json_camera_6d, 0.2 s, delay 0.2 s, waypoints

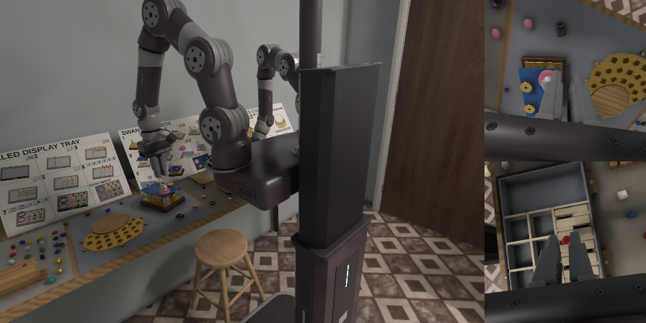R 24 13 1135, -38 92 -3, -62 -24 74, 15. L -283 40 851, 8 93 36, -66 32 -68, 13. Base. Camera 497, -7 -93 -36
{"right": {"position": [0.024, 0.013, 1.135], "rotation": [-0.682, -0.300, -0.667, -0.625, -0.236, 0.744], "gripper": 0.015}, "left": {"position": [-0.283, 0.040, 0.851], "rotation": [0.750, 0.178, -0.637, -0.656, 0.323, -0.682], "gripper": 0.013}, "base": [0.000, 0.000, 0.000]}

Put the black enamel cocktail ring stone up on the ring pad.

{"right": {"position": [0.023, 0.004, 1.131], "rotation": [-0.679, -0.299, -0.671, -0.626, -0.242, 0.741], "gripper": 0.015}, "left": {"position": [-0.282, 0.040, 0.852], "rotation": [0.750, 0.180, -0.637, -0.656, 0.320, -0.683], "gripper": 0.013}, "base": [0.000, 0.000, 0.000]}
